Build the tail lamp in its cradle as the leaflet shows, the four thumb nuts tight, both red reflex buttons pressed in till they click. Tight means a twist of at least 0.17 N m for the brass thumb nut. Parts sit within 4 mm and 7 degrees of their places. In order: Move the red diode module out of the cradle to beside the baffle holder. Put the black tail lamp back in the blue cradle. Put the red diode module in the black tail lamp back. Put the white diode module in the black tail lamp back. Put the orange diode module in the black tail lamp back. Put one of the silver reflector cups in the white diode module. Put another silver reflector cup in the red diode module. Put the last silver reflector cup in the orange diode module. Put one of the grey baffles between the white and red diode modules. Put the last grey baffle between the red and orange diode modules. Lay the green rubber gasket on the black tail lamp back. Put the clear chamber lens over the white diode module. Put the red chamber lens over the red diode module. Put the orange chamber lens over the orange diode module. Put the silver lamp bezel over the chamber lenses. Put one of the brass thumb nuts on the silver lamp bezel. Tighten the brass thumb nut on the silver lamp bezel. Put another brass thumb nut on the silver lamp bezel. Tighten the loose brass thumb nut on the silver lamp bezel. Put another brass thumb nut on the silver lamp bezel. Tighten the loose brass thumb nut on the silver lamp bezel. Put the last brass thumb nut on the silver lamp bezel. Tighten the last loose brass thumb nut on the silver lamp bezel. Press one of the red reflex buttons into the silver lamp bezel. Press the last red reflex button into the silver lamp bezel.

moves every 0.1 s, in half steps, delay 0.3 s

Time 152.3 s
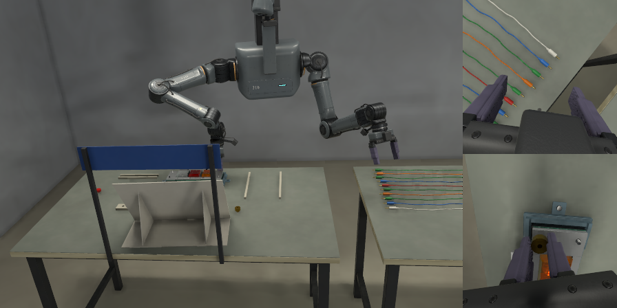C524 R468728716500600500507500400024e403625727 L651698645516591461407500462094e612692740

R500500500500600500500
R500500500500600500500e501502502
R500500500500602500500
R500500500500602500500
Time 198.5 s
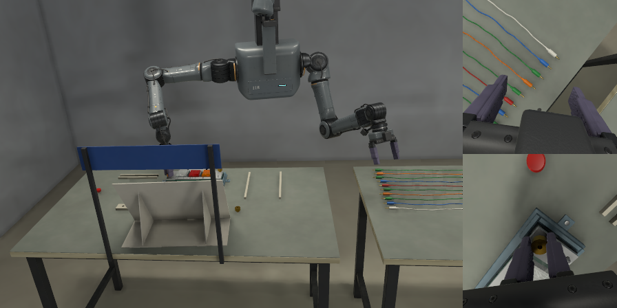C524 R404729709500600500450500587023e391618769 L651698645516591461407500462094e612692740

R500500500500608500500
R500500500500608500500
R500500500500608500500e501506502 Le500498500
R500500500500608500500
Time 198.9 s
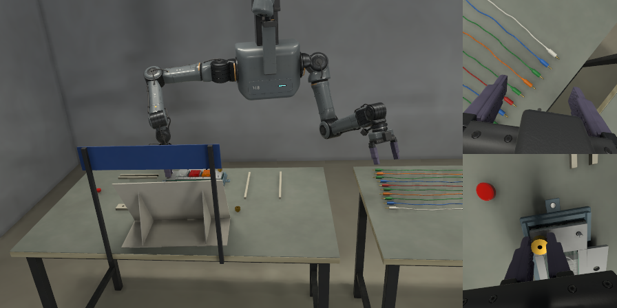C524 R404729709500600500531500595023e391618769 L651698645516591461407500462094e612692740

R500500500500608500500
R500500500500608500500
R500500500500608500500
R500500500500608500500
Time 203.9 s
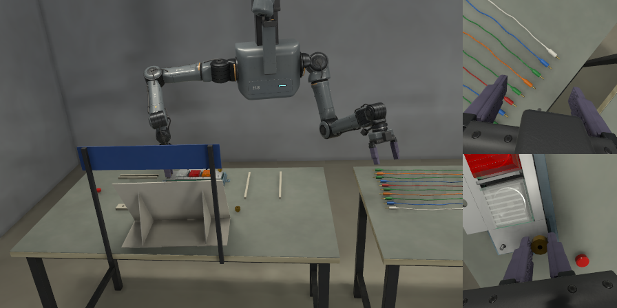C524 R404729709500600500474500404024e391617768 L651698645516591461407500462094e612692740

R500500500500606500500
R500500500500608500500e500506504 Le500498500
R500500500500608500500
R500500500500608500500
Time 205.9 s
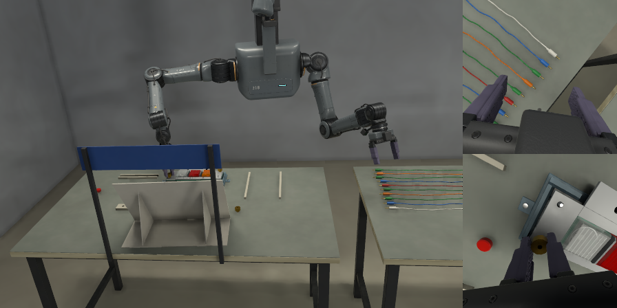C524 R404729709500600500595500532024e391618769 L651698645516591461407500462094e612692740

R500500500500608500500
R500500500500608500500e502506504
R500500500500604500515
R500500500500578500508
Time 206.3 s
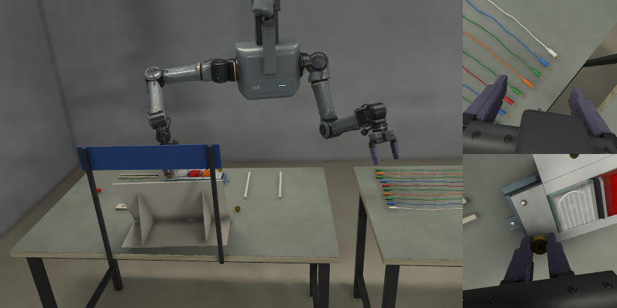C524 R404729709500600500587500452024e391618769 L651698645516591461407500462094e612692740

R500500500500548500500
R500500500500524500500
hold
hold
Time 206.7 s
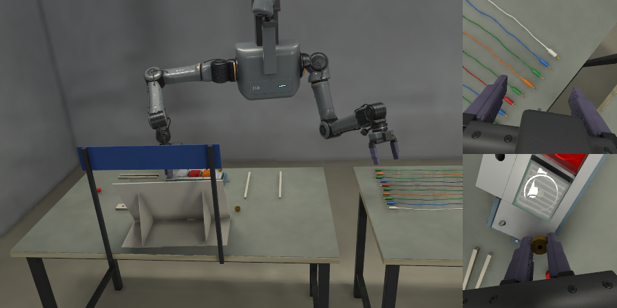C524 R404729709500600500545500411024e391619769 L651698645516591461407500462094e612692739

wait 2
R500500500500472500500
R500500500500442500500
R500500500500418500500
R500500500500402500500
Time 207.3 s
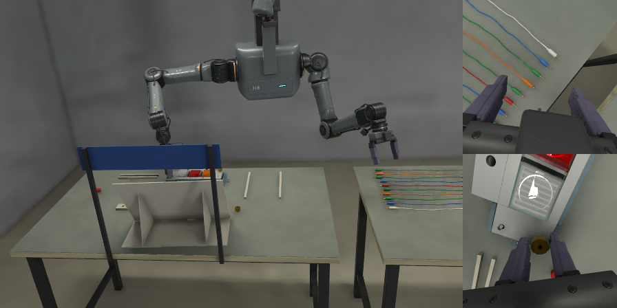C524 R404729709500600500544500410032e391619769 L651698645516591461407500462094e612692739

R500500500500394500500
R500500500500392500500
R500500500500392500500e501504502 Le500498500
R500500500500392500500
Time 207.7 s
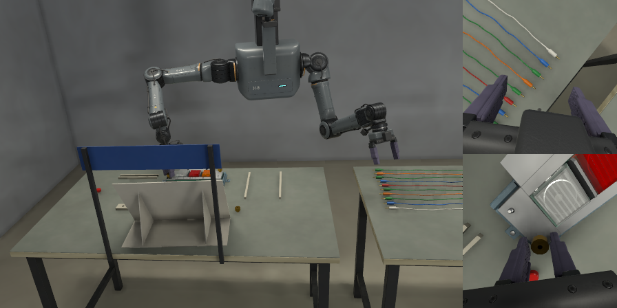C524 R404729709500600500590500457032e391618769 L651698645516591461407500462094e612692739

R500500500500392500500
R501500502500392500500
R500500500500392500500
R500500500500392500500
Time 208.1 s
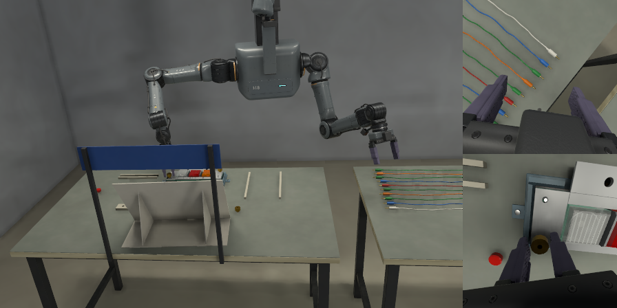C524 R404729709500600500593500538032e391618769 L651698645516591461407500462094e612692739

R500500500500392500500
R500500500500392500500
R500500500500392500500e501504502 Le500498500
R500500500500392500500
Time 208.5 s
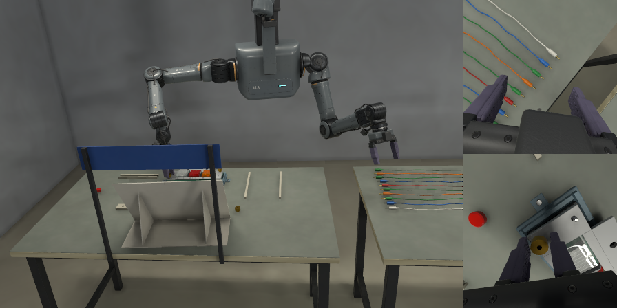C524 R404729709500600500534500594032e391617768 L651698645516591461407500462094e612692739

R499500498500392500500
R499500503500392500500
R500500500500392500500
R500500500500392500500
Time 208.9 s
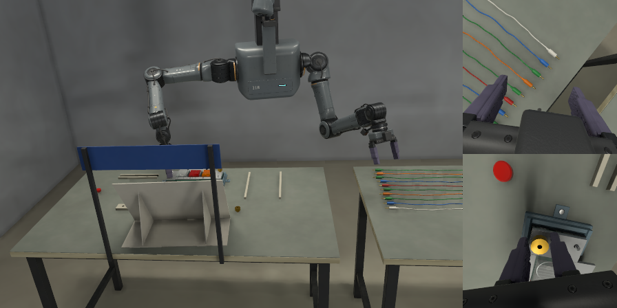C524 R404729709500600500454500589032e391618768 L651698645516591461407500462094e612692740

R500500500500392500500
R500500500500392500500
R500500500500392500500e501504502
R500500500500392500500
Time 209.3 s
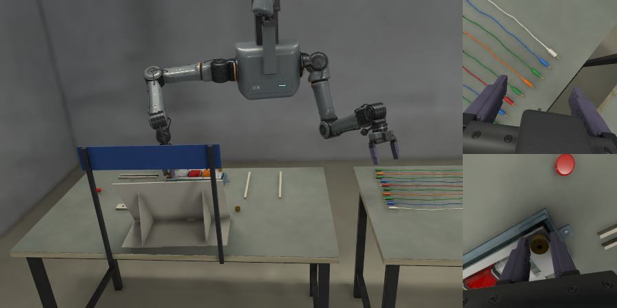C524 R404729709500600500403500525032e391617768 L651698645516591461407500462094e612692740

R500500500500392500500
R500500500502392499500
R500500500502392499500
R500500500499398498484
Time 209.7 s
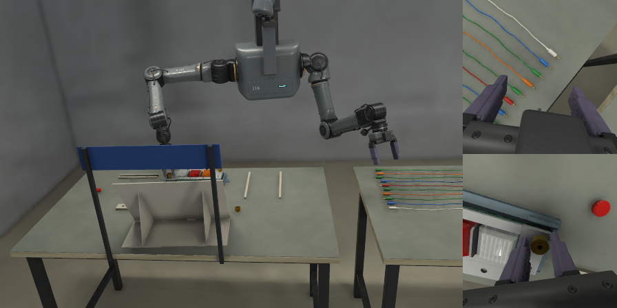C524 R404729709500600500416500445032e391617768 L651698645516591461407500462094e612692739

R500500500499422498500
R500500500500456500500
R500500500500504500500
R500500500500548500500
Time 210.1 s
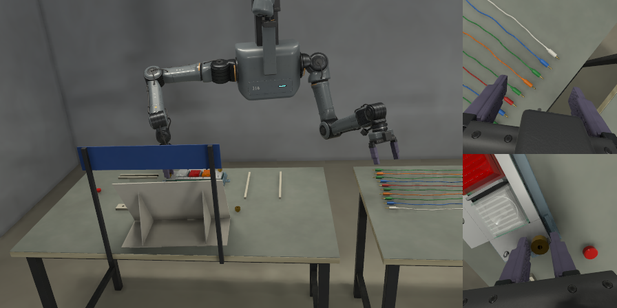C524 R404729709500600500479500402032e391617768 L651698645516591461407500462094e612692739

R500500500500580500500e500506504 Le500498500
R500500500500598500500
R500500500500606500500
R501500502500608500500
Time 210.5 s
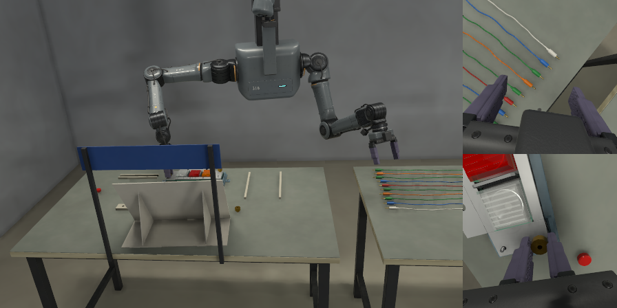C524 R404729709500600500466500406025e391617768 L651698645516591461407500462094e612692739

R501500502500610500500
R500500500500608500500
R500500500500608500500
R500500500500608500500
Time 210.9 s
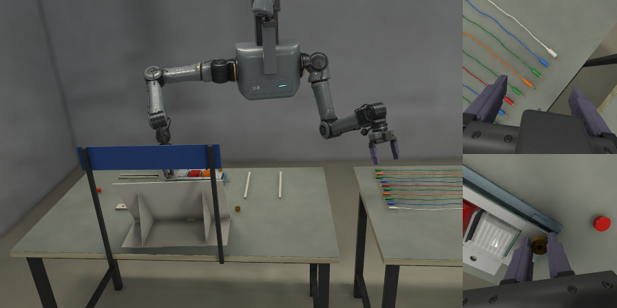C524 R404729709500600500408500460024e391617768 L651698645516591461407500462094e612692739

R500500500502608499500e501506502 Le500498500
R500500500502608499500
R500500500501608502500
R498500501501608502500
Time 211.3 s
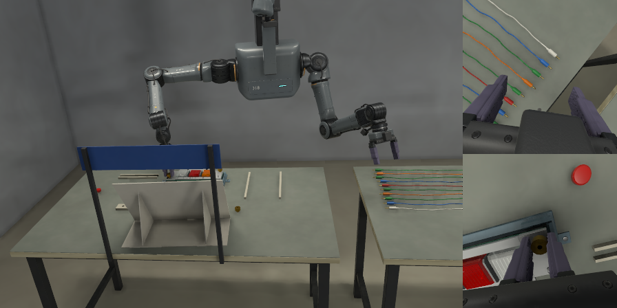C524 R404729709500600500409500541024e391618768 L651698645516591461407500462094e612692739

R498500501500608500500
R498500501500608500500
R500500500500608500500
R500500500500610500500
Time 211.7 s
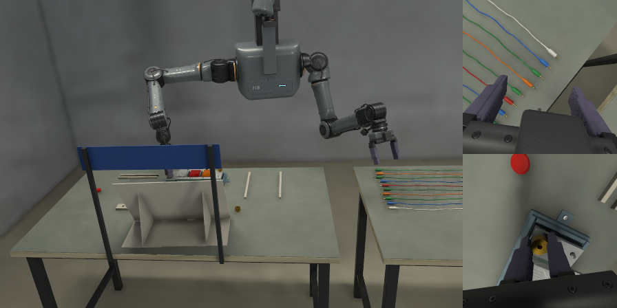C524 R404729709500600500469500595024e391618768 L651698645516591461407500462094e612692739

R500500500500608500500e500506504 Le500498500
R500500500500608500500
R500500500500610500500
R500500500500608500500
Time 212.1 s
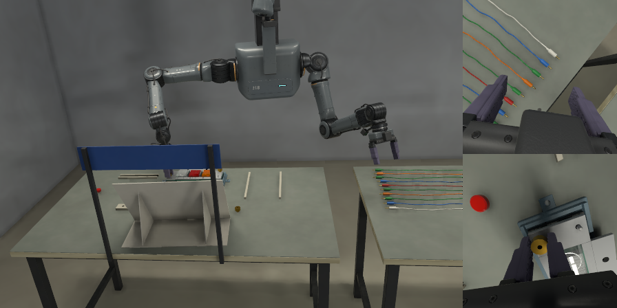C524 R404729709500600500549500587024e391618769 L651698645516591461407500462094e612692739

R500500500500608500500
R500500500500608500500
R500500500500608500500
R501500502500608500500e503504501
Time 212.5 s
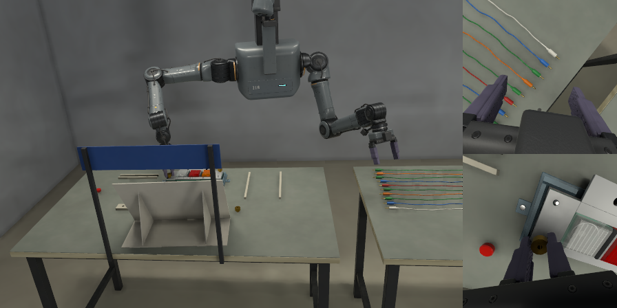C524 R404730709500600500598500522024e391618769 L651698645516591461407500462094e612692740

R501500502500608500500
R500500500502604499514
R500500500502578499507
R500500500500548500500
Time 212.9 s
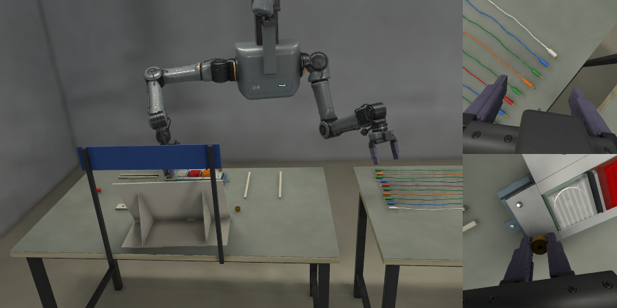C524 R404730709500600500582500443024e391618769 L651698645516591461407500462094e612692740

R500500500500524500500
hold
hold
hold
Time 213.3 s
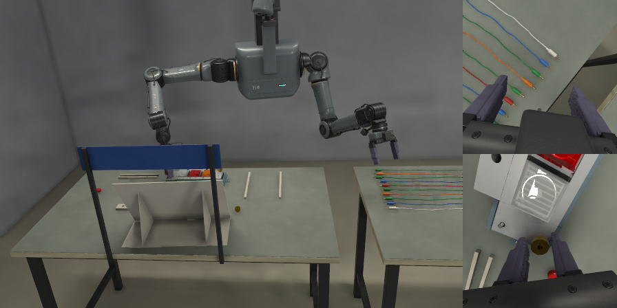C524 R404730709500600500543500410033e391618768 L651698645516591461407500462094e612692740

hold
R500500500498472501500e503506505
R500500500498442501500
R501500502500418500500
R501500502502402499500
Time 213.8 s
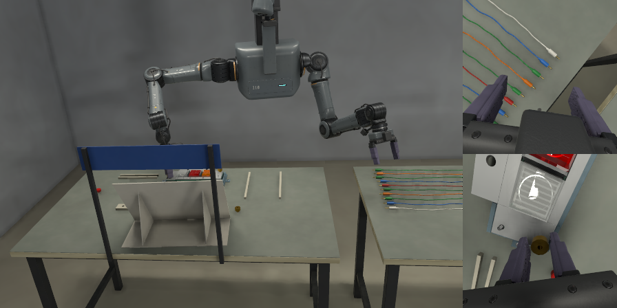C524 R404730709500600501545500411031e391619769 L651698645516591461407500462094e612692740

R499498498500394500500
R499500498500392500500
R500500500500392500500
R500500500500392500500
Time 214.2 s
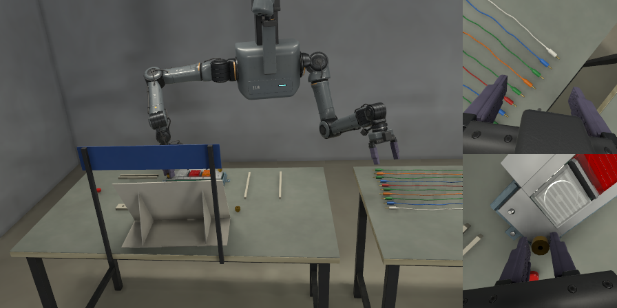C524 R404729709500600500590500457031e391618769 L651698645516591461407500462094e612692740

R501500502500392500500e502502504
R500500500500392500500
R500500500500392500500
R500500500500392500500
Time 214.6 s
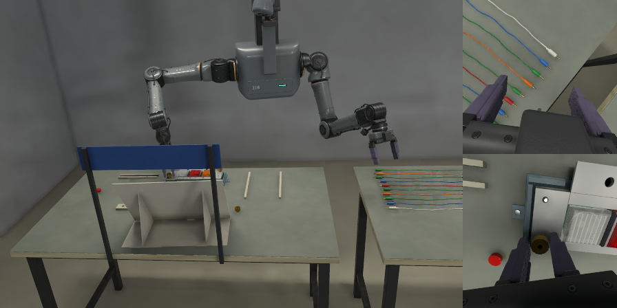C524 R404730709500600500593500538031e391618768 L651698645516591461407500462094e612692740

R500500500500392500500
R500500500500392500500
R500500500500392500500e502502504
R500500500500392500500
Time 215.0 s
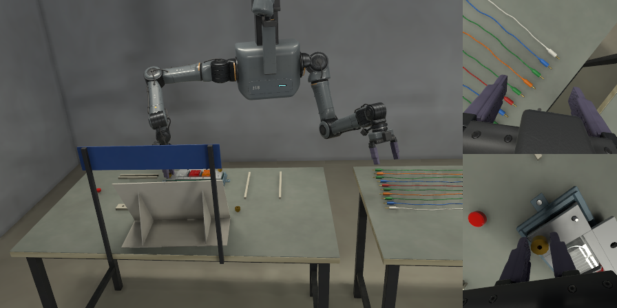C524 R404729709500600500534500594031e391618768 L651698645516591461407500462094e612692739

R500500500500392500500
R500500500500392500500
R500500500500392500500
R500500500500392500500
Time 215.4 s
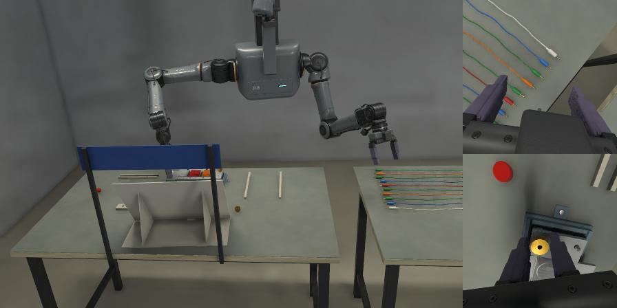C524 R404729709500600500454500589031e391618768 L651698645516591461407500462094e612692739

R500500500500392500500
R500500500500392500500
R500500500502392499500e500504504 Le500498500
R500500500501392497500
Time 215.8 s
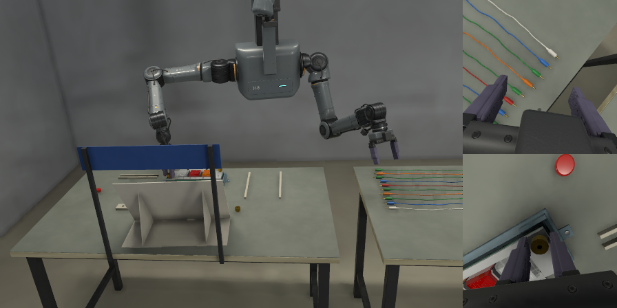C524 R404730709500600500403500525031e391617768 L651698645516591461407500462094e612692739

R499500498499392498500
R499500503500392500500
R500498500500392500500
R500500500500396500482
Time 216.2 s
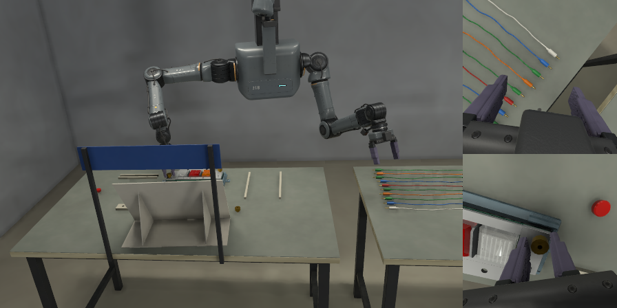C524 R404729709500600500411500455031e391618768 L651698645516591461407500462094e612692739

R500500500500422500500
R500500500500456500500
R500500500500504500500
R500500500500546500500
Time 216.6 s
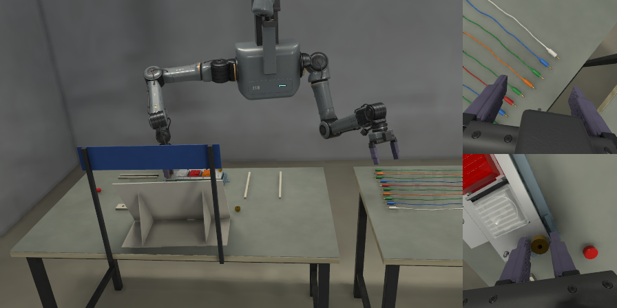C524 R404729709500600501479500402031e391617768 L651698645516591461407500462094e612692739

R500500500500576500500
R500500500500594500500
R500500500500602500500e500506504 Le500498500
R500500500500604500500
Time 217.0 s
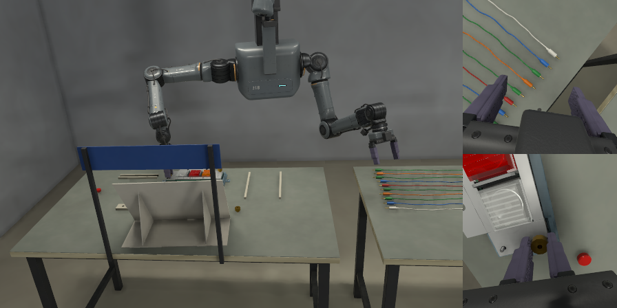C524 R404729709500600500467500406024e391617768 L651698645516591461407500462094e612692739

R500500500500604500500
R500500500500604500500
R500500500500604500500
R500500500500604500500
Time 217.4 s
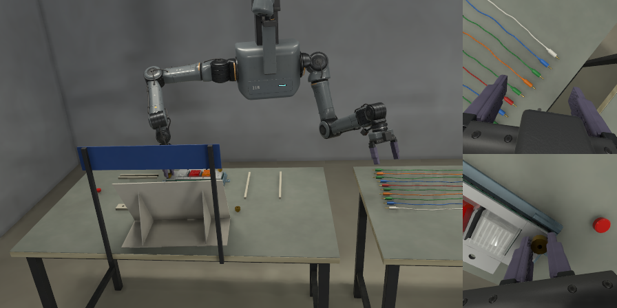C524 R404729709500600500410500456024e391617768 L651698645516591461407500462094e612692740

R500500500500602500500
R500500500500602500500
R500500500500604500500
R500500500500604500500e502506504
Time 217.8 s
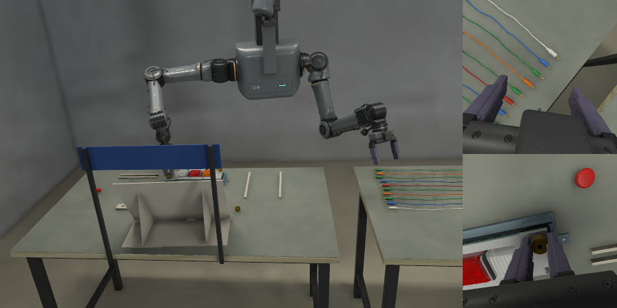C524 R404729709500600500406500534024e391617768 L651698645516591461407500462094e612692740

R498500501500604500500
R498500501500604500500
R500500500500602500500
R500500500500602500500
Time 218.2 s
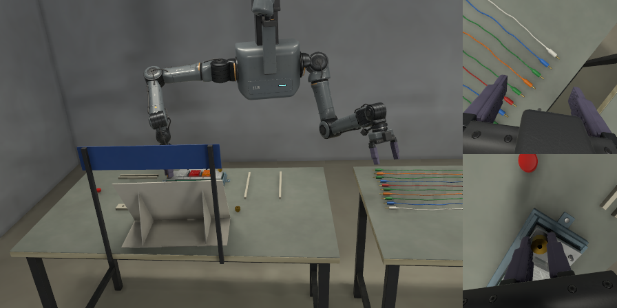C524 R404729709500600500458500591024e391618769 L651698645516591461407500462094e612692739

R500500500500604500500
R500500500502604499500
R500500500502604499500e501506502 Le500498500
R498500501500606500500
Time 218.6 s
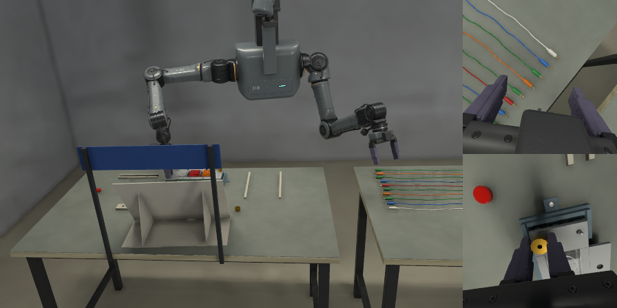C524 R404730709500600500536500593024e391618768 L651698645516591461407500462094e612692739

R500500500500604500500
R501502502502604499500
R500502500500604500500
R500502500500600500500
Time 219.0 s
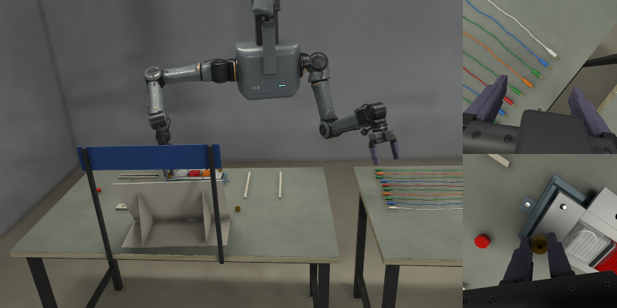C524 R404729709500600500592500539024e391618769 L651698645516591461407500462094e612692739

R501500502500576500500
R500500500500548500500
R500500500500524500500
hold
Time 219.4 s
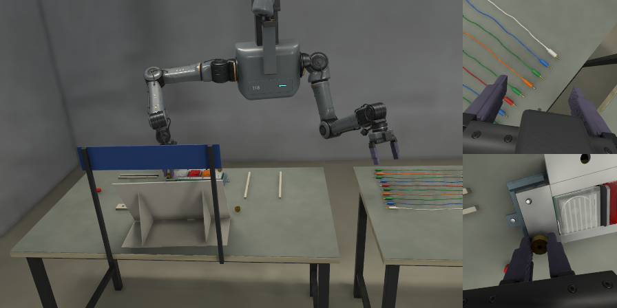C524 R404730709500600500594500467025e391618769 L651698645516591461407500462094e612692739

R500500500
hold
R500500500500504500500
R500500500500524500500
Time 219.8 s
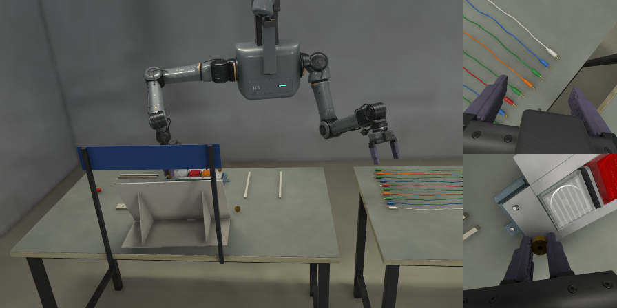C524 R404730709500600500588500452024e391618769 L651698645516591461407500462094e612692739

R500500500500540500500
R500500500500528500500
R500500500500510500500
hold
hold
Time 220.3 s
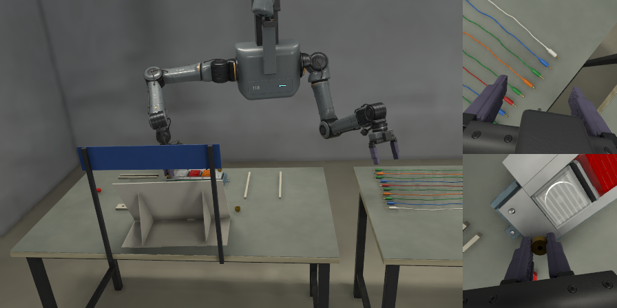C524 R404730709500600500578500437023e391618768 L651698645516591461407500462094e612692739

R500500500500502500514
R500500500500502500508
hold
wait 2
R500500500500500500500
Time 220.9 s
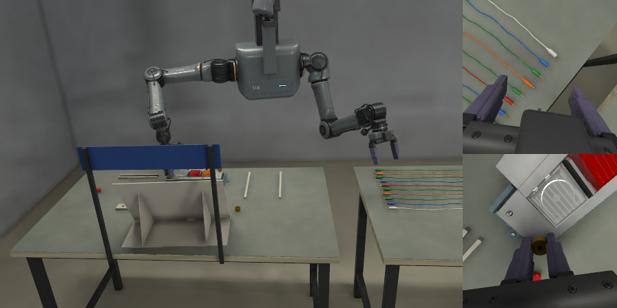C524 R404730709500600500576500435023e391618768 L651698645516591461407500462094e612692739

R499498498
R500486500
R503474496500498500519
R513468476500492500500
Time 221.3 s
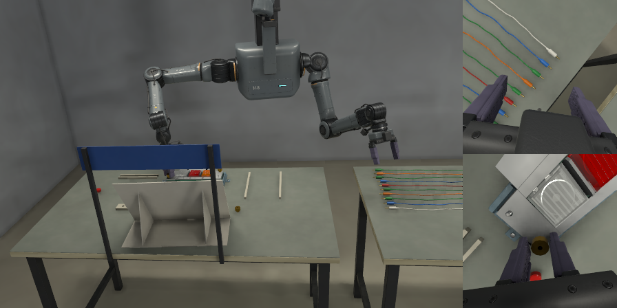C524 R404730709500600500576500435031e391618768 L651698645516591461407500462094e612692739

R529468449500484500500
R547480421500474500500
R558494402500466500500
R562500396500464500500
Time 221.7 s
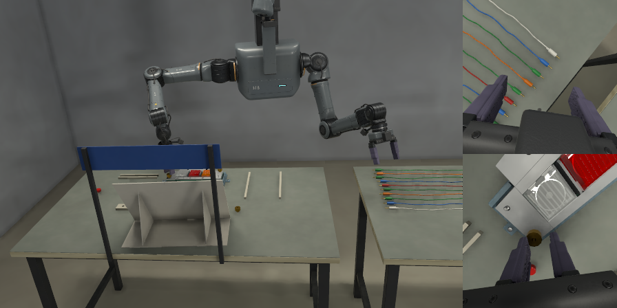C524 R407723704500600500580500440040e391618766 L651698645516591461407500462094e612692739

R562502396500466500500e531502382
R562500396500466500500
R563498393500464500500
R562500396500464500500
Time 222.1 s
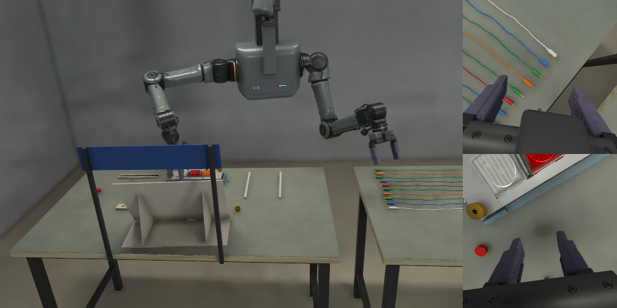C524 R420723681500600500593500463050e396619741 L651698645516591461407500462094e612692739

R564500395500464500500
R563500398500466500500
R561502399498466501500e581504409
R552516412498470501500e582506424
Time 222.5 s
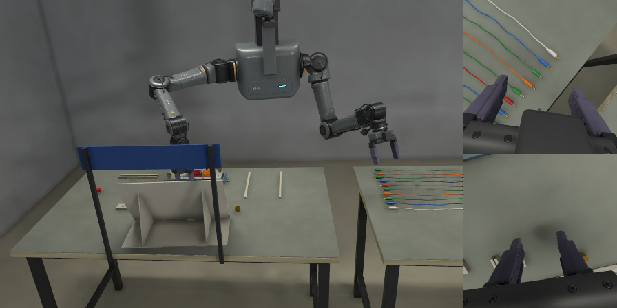C524 R434722658500600501600500490050e408620718 L651698645516591461407500462094e612692739

R541528432498478501500
R522534466500488500500
R506532489
R497518499
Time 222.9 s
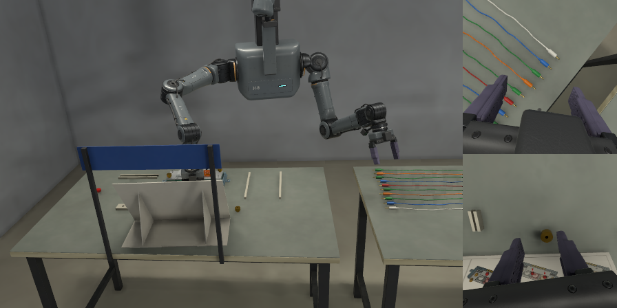C524 R446725638500600500599500513050e426622700 L651698645516591461407500462094e612692739

hold
hold
hold
R500510500500500500486
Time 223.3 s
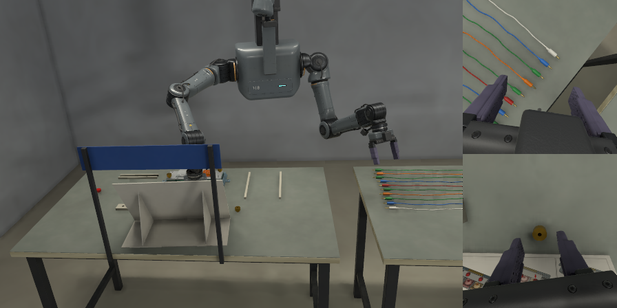C524 R446730637500600501599500514050e429625699 L651698645516591461407500462094e612692739

R500522500
R501534502
R501540502
R500532500
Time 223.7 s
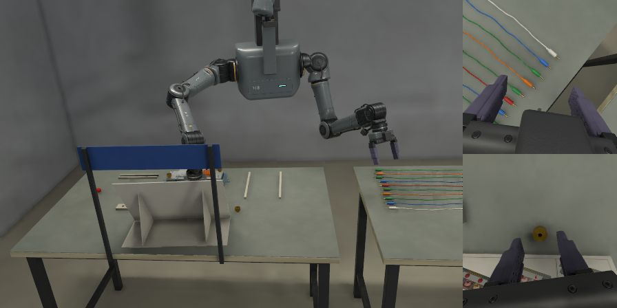C524 R446732637500600501599500514045e430626698 L651698645516591461407500462094e612692739

R502520499
R500510500
hold
hold
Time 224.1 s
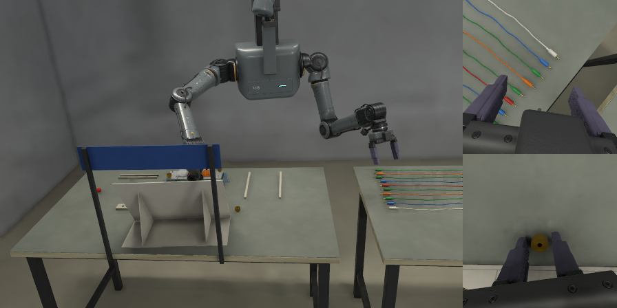C524 R446739637500600501599500514036e432630698 L651698645516591461407500462094e612692739

R500500500498500501479
hold
hold
hold
hold
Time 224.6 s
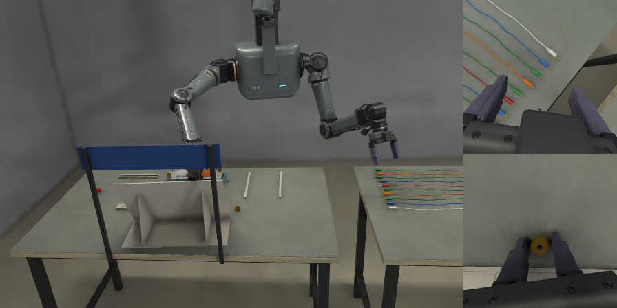C524 R446739637500600500599500514036e432631698 L651698645516591461407500462094e612692739

hold
R500500500
hold
hold
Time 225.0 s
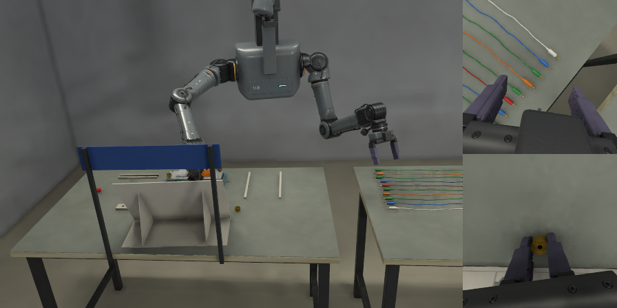C524 R446739637500600500599500514024e432631698 L651698645516591461407500462094e612692739

hold
R500484500
R500464500500498500500
R499432503502494499500
R502412508502484499500e472442511
R506426522500458500500
R511454537500434500500
